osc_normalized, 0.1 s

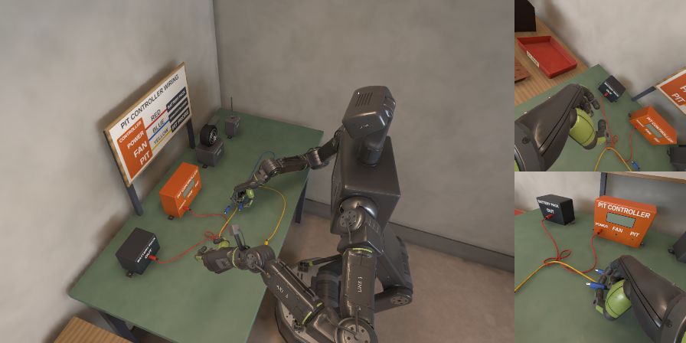R 458 -55 860, 5 51 -86, 100 -8 0, 1, tips 17 34 106, 18 57 108, 6 43 67, -10 42 60, -22 40 54. L 476 281 1080, 46 -75 -48, -74 -62 26, 12, tips 17 -28 106, 17 -66 108, 6 -44 74, -10 -40 66, -22 -39 59. Base. Camera 236 816 1963, 12 -70 -70, -98 -18 1

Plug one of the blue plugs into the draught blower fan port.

[0.006, -0.051, 0.033, 0.012, 0.004, -0.056, 1.00, 0.000, 0.012, -0.005, 0.004, -0.011, -0.009, 0.000, 0.000, 0.000, 0.001, -0.002, 0.006, -0.004, 0.005, 0.009, 0.000, 0.000, 0.000, 0.000, 0.000, 0.000, 0.74, 0.000, 0.000, 0.000, 0.000, 0.000, 0.000, 0.000, 0.000, 0.000, 0.000, 0.000, 0.000, 0.000, 0.000, 0.000, 0.000, 0.000, 0.000]
